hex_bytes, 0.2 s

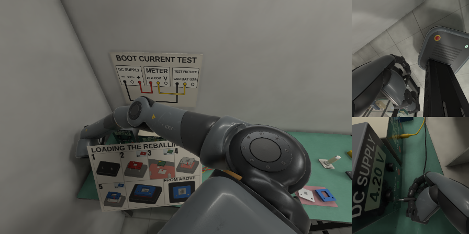R -324 648 406, -27 66 70, 76 59 -26, 0, tips 15 35 108, 25 56 110, 6 45 66, -13 42 59. L -200 723 -197, 92 39 -4, 38 -85 36, 29, tips 17 -15 108, 27 -77 109, 6 -44 75, -13 -40 67. Base. Head -43 45. Camera 1447, 0 70 71, 100 0 0

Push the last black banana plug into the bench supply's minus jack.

80D7F57FE800800800FFF800800800800800800800800800800800800800800800800800800B2C800800800800800800800800800800800800800800800800800
